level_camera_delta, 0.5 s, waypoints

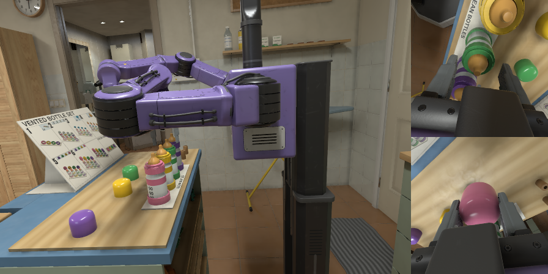R -349 149 897, 0 100 0, 49 0 87, 56. L -154 189 795, 0 100 0, -99 0 -16, 67. Base. Camera 344, -2 23 97, 100 8 0

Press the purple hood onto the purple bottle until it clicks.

R500500500500500500490 L491458426500452500500 B500500500
